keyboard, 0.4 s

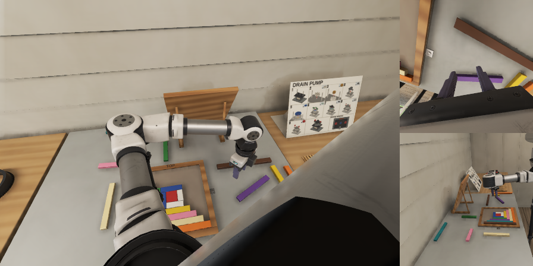R 160 581 332, 1 99 -11, 67 7 74, 46. Base. Camera 663, 0 73 68, 100 0 0

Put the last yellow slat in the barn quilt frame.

> d92 f8 w12 i3 e16 l1
